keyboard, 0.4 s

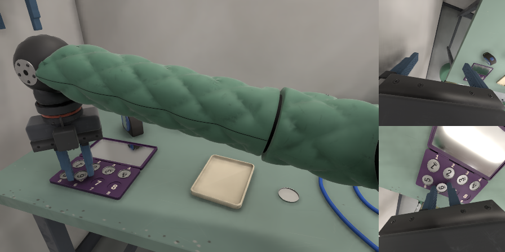R -218 305 372, 0 100 0, 93 0 36, 25. L -449 72 684, 0 100 0, 97 0 -25, 110. Camera 1131, -1 49 87, 100 1 0

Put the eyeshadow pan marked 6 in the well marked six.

R> a1 f6 s1 x3
